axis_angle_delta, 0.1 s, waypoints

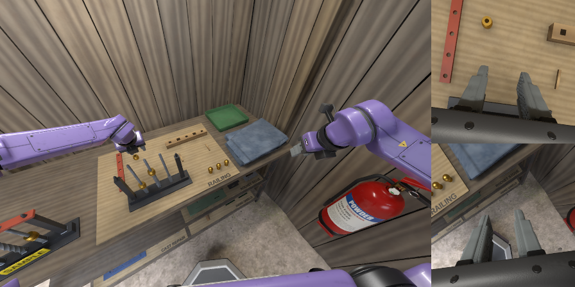R 422 -318 315, 43 0 -90, 0 -100 0, 32. L 591 308 199, 40 18 -90, 40 -92 0, 41. Base. Head -5 46. Camera 130 -7 684, 69 -6 -72, -9 -100 0

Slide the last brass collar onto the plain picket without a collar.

right position: 0.0 -0.1 0.0; rotation: 0.38 -0.23 -0.89 0.5
left position: 5.4 6.1 -6.6; rotation: 0.36 -0.84 -0.41 1.2
base: 0.0 0.0 0.0
head: -0.7 0.0
